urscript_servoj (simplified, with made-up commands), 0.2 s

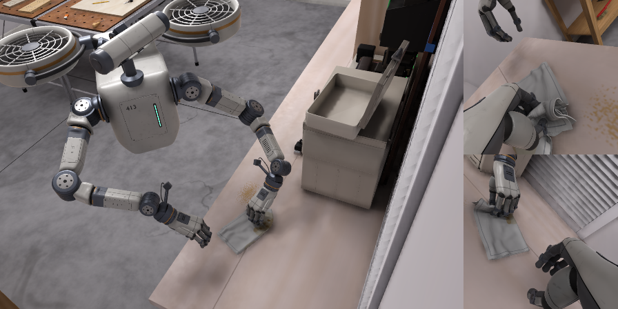R joints 69 25 -97 90 59 -31 15, 452 69 101, 8 12 -99, 47 87 14, 36, tips 15 21 125, 21 72 125, 4 72 125, -13 73 122, -28 75 109. L joints 4 54 -16 77 98 -62 -82, 376 308 12, 3 -6 -100, -44 90 -7, 1, tips 17 -46 118, 20 -61 123, 4 -63 123, -13 -65 122, -28 -67 109. Torso joints 743. Camera 1235 44 1207, -71 16 -69, 30 95 -9
right: servoj([1.2097, 0.4279, -1.6866, 1.5777, 1.0308, -0.5463, 0.2580])
right: rq_move(161)
right: set_thumb([0.015, 0.021, 0.125])
right: set_index([0.021, 0.072, 0.125])
right: set_middle([0.004, 0.072, 0.125])
right: set_ring([-0.013, 0.073, 0.122])
right: set_little([-0.028, 0.075, 0.109])
left: servoj([0.0752, 0.9339, -0.2726, 1.3433, 1.7131, -1.0844, -1.4345])
left: rq_move(253)
left: set_thumb([0.017, -0.046, 0.118])
left: set_index([0.020, -0.061, 0.123])
left: set_middle([0.004, -0.063, 0.123])
left: set_ring([-0.013, -0.065, 0.122])
left: set_little([-0.028, -0.067, 0.109])
set_torso([0.743])

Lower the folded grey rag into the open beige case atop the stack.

right: servoj([1.2117, 0.4261, -1.6876, 1.5729, 1.0381, -0.5447, 0.2523])
right: set_thumb([0.014, 0.021, 0.125])
right: set_middle([0.004, 0.073, 0.125])
right: set_little([-0.027, 0.075, 0.109])
left: servoj([0.0779, 0.9180, -0.2771, 1.3254, 1.7124, -1.0822, -1.4500])
left: rq_move(255)
left: set_thumb([0.019, -0.061, 0.111])
left: set_index([0.020, -0.050, 0.120])
left: set_middle([0.004, -0.059, 0.122])
left: set_ring([-0.013, -0.063, 0.122])
left: set_little([-0.028, -0.066, 0.109])
